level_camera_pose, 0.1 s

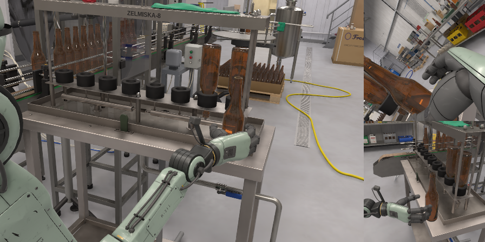R 172 383 945, 6 4 100, 100 0 -6, 81, tips 19 5 149, 27 105 150, 5 106 150, -16 106 145. Camera 498, 2 36 93, 100 -6 0
R543596486506504600600500494081t500500500i500500500m500500500r500500500

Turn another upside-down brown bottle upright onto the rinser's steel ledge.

R535590483514504599599500486081t500501500i501501500
